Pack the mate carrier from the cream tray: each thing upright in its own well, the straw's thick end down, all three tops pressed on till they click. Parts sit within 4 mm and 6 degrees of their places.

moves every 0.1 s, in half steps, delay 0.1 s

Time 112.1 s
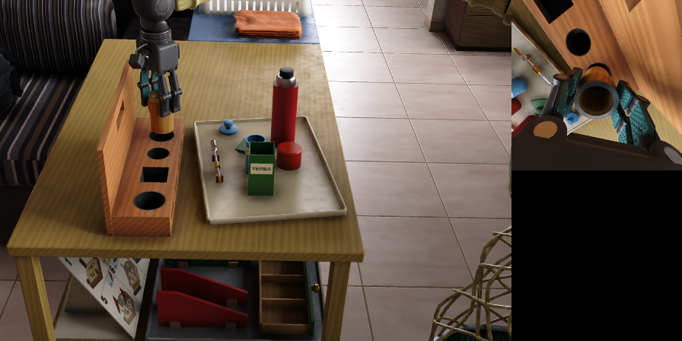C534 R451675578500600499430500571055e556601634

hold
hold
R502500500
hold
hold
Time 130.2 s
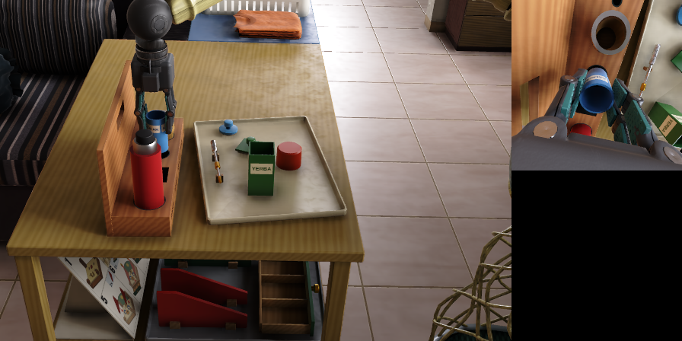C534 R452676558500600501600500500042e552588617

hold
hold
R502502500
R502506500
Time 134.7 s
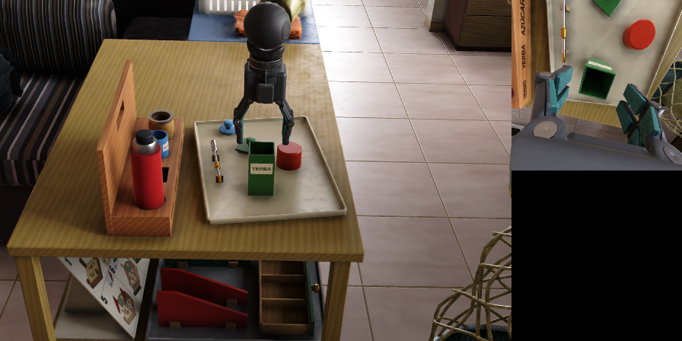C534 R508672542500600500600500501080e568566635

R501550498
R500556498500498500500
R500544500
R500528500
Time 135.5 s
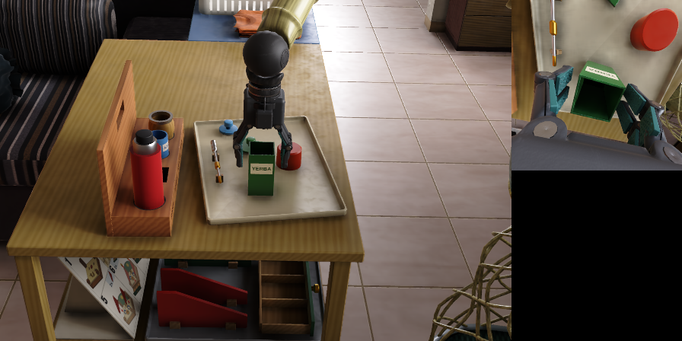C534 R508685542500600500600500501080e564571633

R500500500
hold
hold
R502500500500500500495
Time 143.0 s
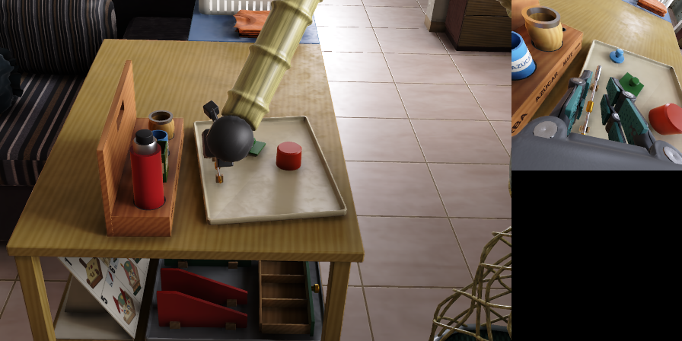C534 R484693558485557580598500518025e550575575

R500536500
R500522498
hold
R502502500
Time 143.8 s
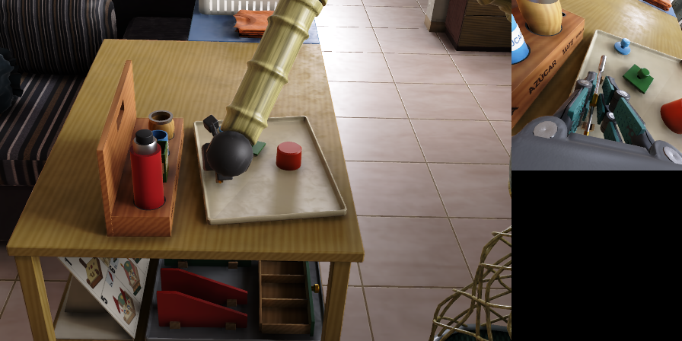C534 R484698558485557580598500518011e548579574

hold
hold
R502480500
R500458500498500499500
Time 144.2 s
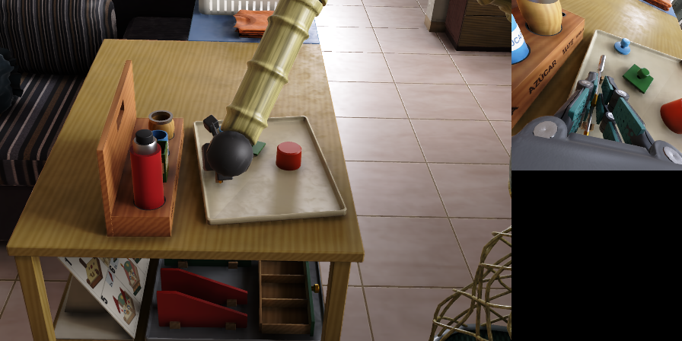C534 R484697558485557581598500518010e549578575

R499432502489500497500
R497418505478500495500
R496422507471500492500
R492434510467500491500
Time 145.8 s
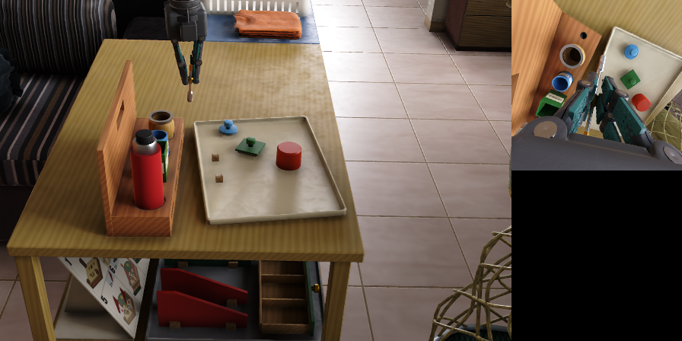C534 R466654579504600497597497523010e566573638

R461494544466498494500
R461500544466498494500
R461506542464500494500
R461512542464500494500
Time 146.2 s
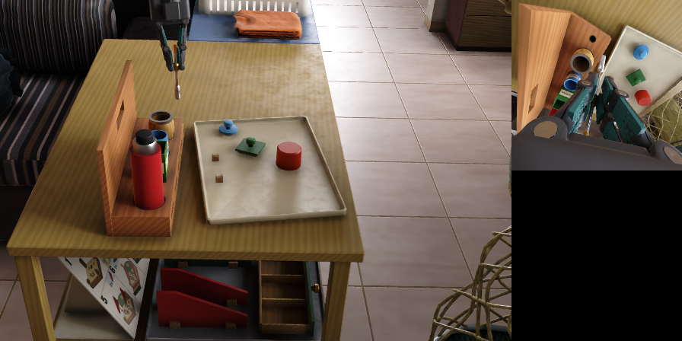C534 R457653589509595471597498524010e565587644

R464522539466500494500
R471534532468500493500
R478548522474500494500
R485554514481500496500
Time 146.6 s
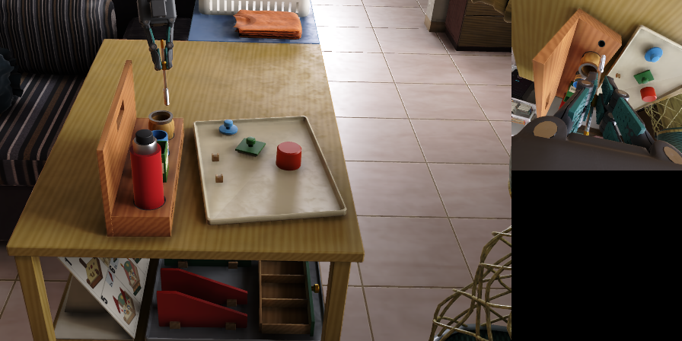C534 R450661596514585448597499525010e561603643

R493544506489500498500
R500530500
R501512498
hold
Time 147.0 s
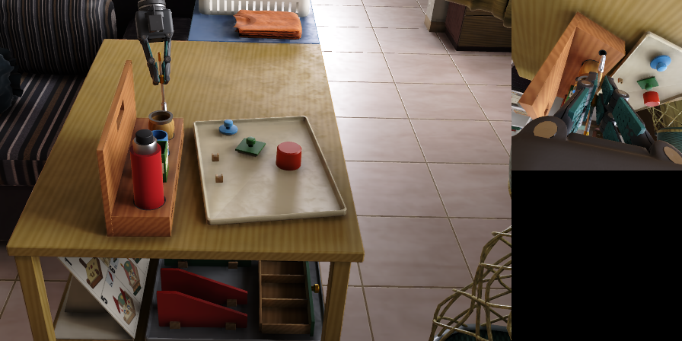C534 R449668597515582444597500525010e560609643

hold
R500500500
hold
R500502498497500503500
R500506498495500505500
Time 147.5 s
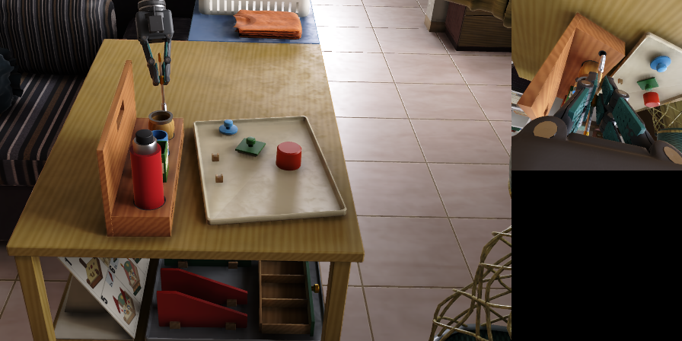C534 R449668597514582444597501525010e560609643

R500510500497500505500
R500510500
R501510498
R501510498
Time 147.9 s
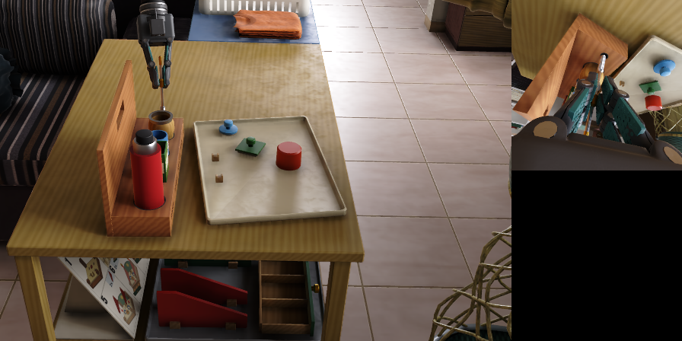C534 R449670597512581443597503525010e561610644

R500512500
R500512500
R500510498
R500508498
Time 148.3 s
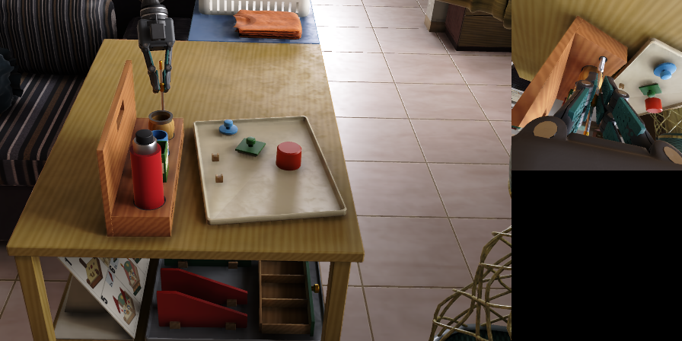C534 R449673597512581443597503525010e561612644

R500510498
R500510498
R500510500
R500510500
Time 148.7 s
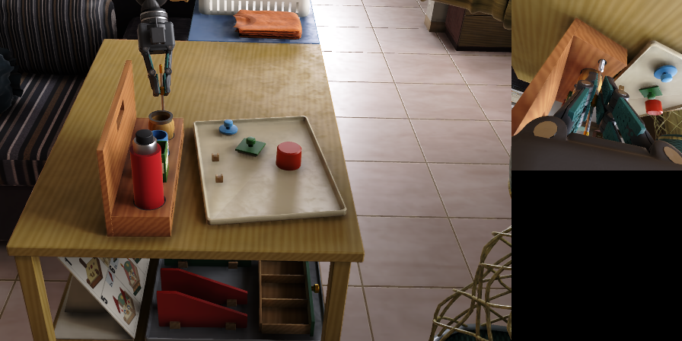C534 R449675597512581443597503525010e560613644

R501512498
R500512498
R500510498
R500510498
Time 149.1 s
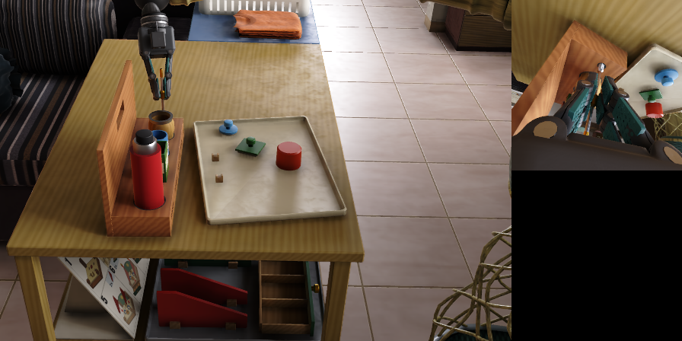C534 R449678597512581443597503525010e560614644

R500510498
R500510500
R500508500
R500500498
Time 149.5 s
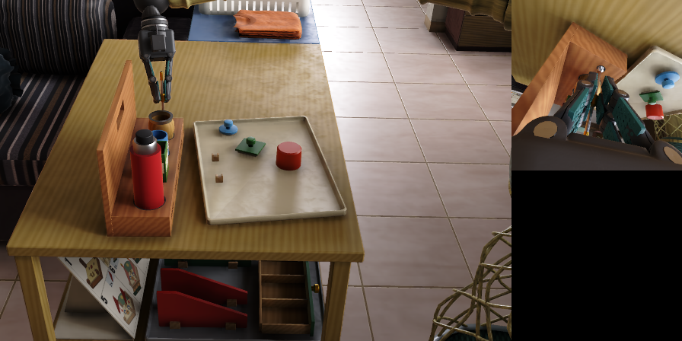C534 R449679597512581442597503525010e560615644

hold
hold
hold
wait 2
R500500500500500500517
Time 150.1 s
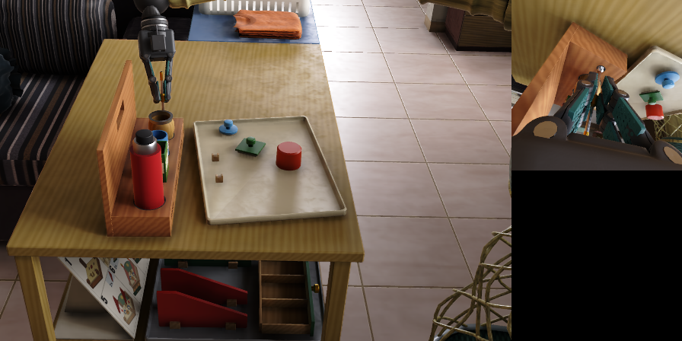C534 R449679597512581443597503525010e560615644

hold
hold
hold
hold
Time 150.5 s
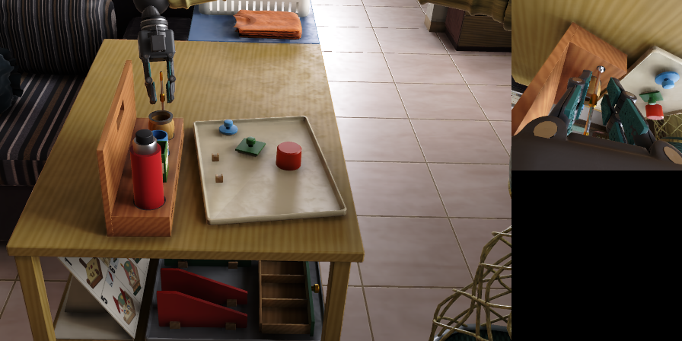C534 R449680597513581443597503525028e560615644

hold
hold
R499480506
R497460515
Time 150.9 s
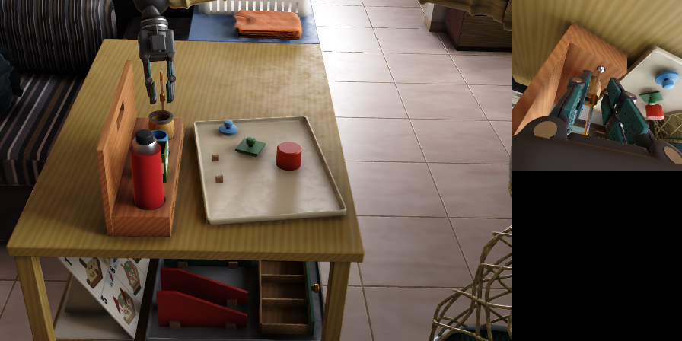C534 R449679597513581443597503525028e560614644

R496432526
R499416531502500501500
R519410528511498503500
R548422519522498505500
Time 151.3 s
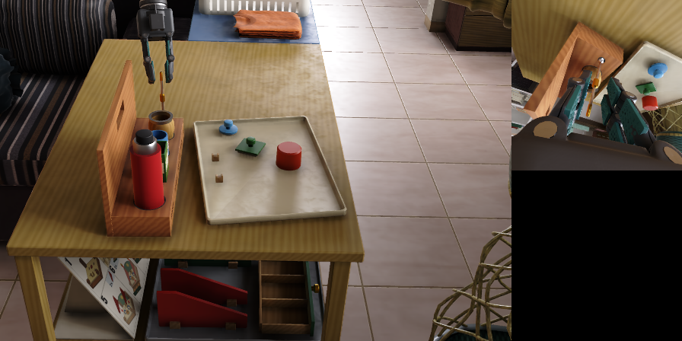C534 R449664603512582444597503525028e563605647

R574450507527498508500
R591484494529496508522
R598512489528496506500
R596530487528496506500
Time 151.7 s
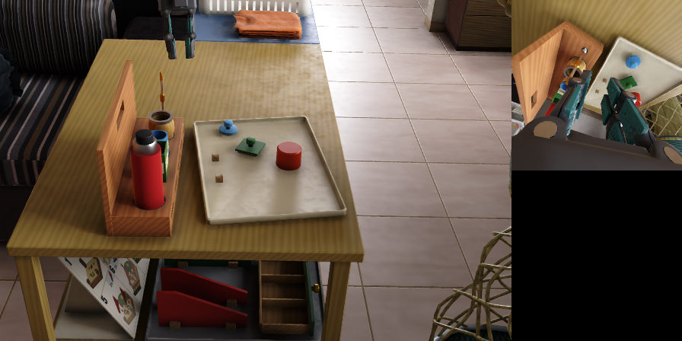C534 R466655604507592463596504528032e578589662

R588552489528496506500
R574570490528496506500
R553586491528496506500
R536592495526496506500
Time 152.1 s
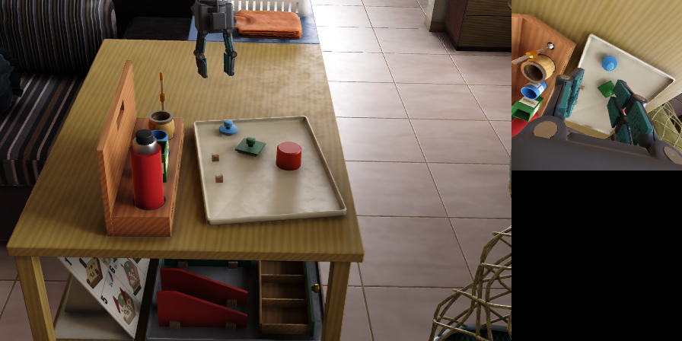C534 R484668602502599484595503531050e585583667

R522584497522496505500e485510489
R512570499517498502500
R506552499511498502500
R501532498
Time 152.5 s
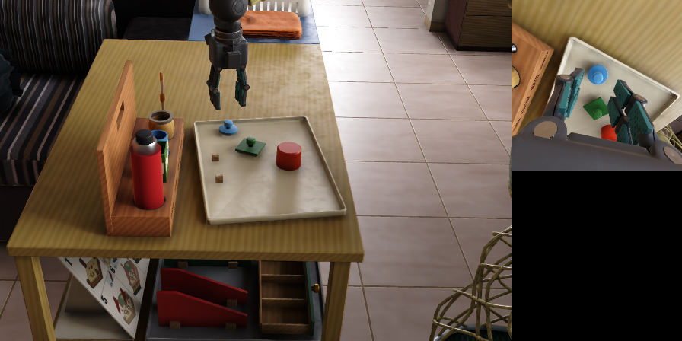C534 R488686602500600499594501533050e581585664

R500514500
hold
hold
hold
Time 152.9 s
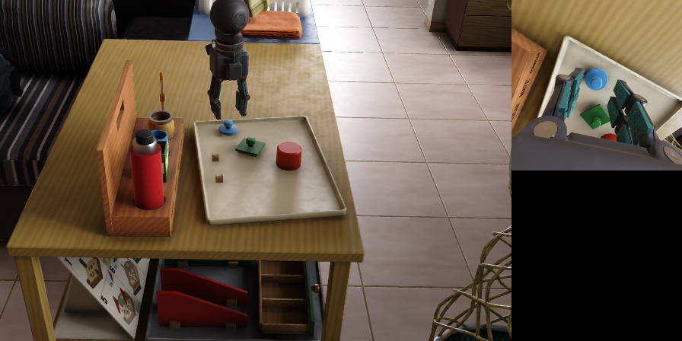C534 R488689602499600499594501534050e581586664

hold
R501518498
R500538498
R500546498
R500540500
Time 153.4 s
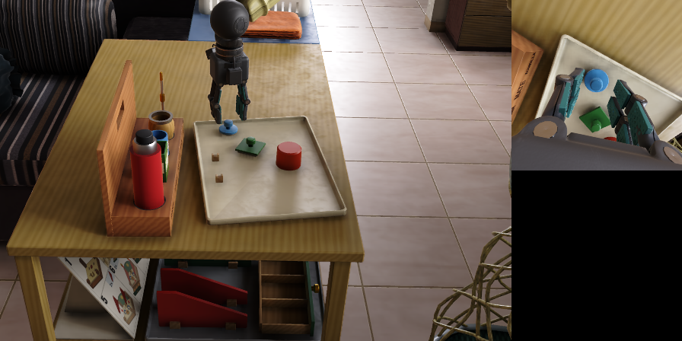C534 R488695601499600499594501534050e579589664

R502524500
hold
hold
R500498498500500500462
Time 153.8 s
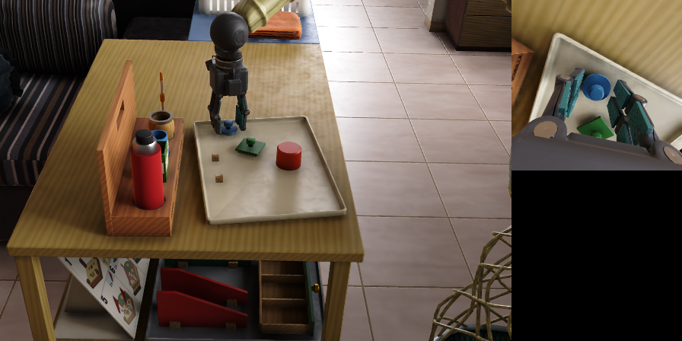C534 R488699602499600499594501534050e578590663

hold
hold
hold
hold
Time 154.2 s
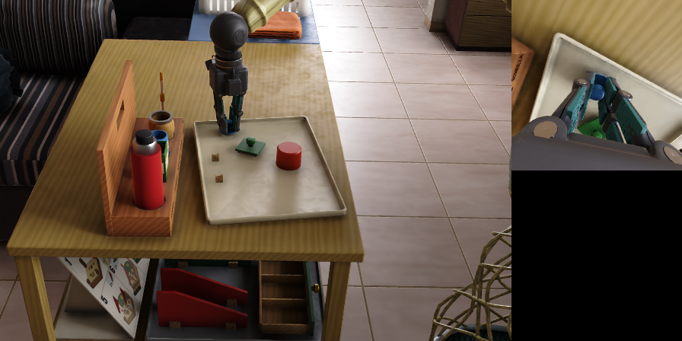C534 R488699601499600499594501533017e578591663

hold
R500478500
R500454498500500500490
R493424489500498500500
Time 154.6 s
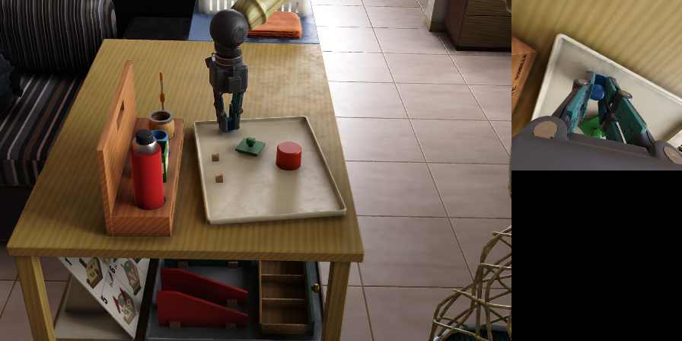C534 R488694601499600499594501534017e579588664

R485408479
R468408462501498498500
R454422445501496498500
R441440434500496500500
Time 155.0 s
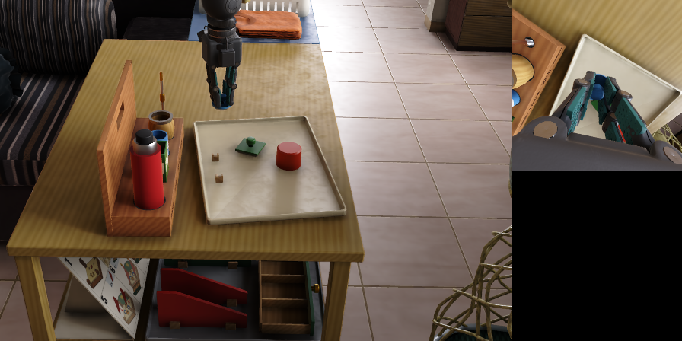C534 R481675594500600500593500536017e576580657

R435456425500496502500e449498432
R434470421500496502500
R431480418500496500500
R430486416500496500500
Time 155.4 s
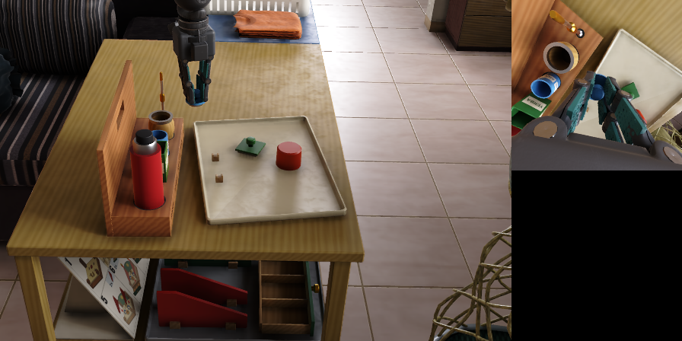C534 R467667577501600500592500539017e564580640

R430494416500496502500
R439510426500496502500
R451524440
R469534466500498502500
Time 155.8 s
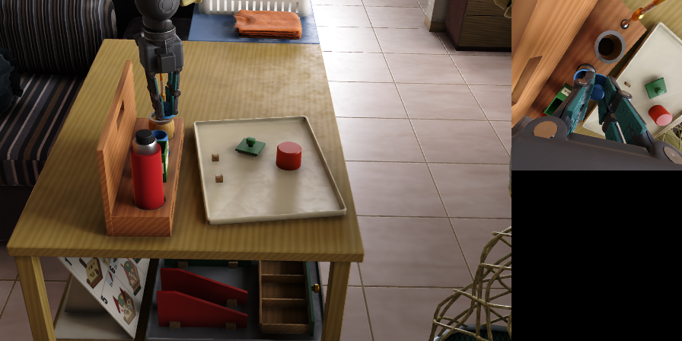C534 R453669560501600500591499541017e554586621

R487536487
R498524499
R500508502499500502500
hold
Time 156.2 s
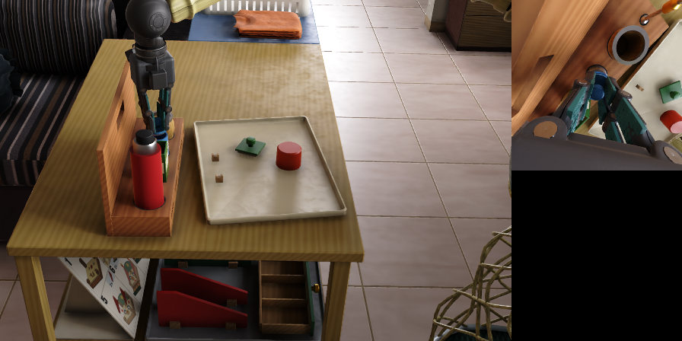C534 R451674558500600500591500542017e552589619

hold
R500512500
R500524500
R502526500
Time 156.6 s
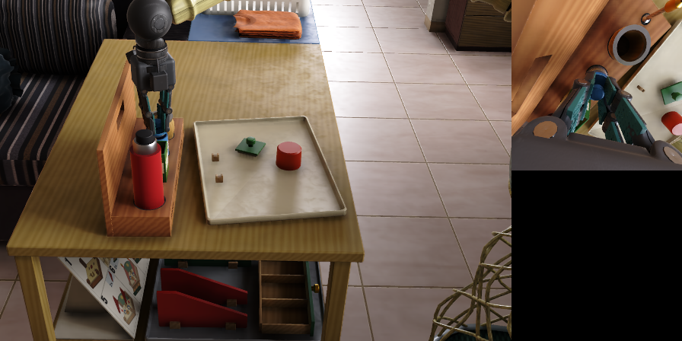C534 R451677558500600499591500542017e552591619

R502520500
R500520500
R500526500
R500532500
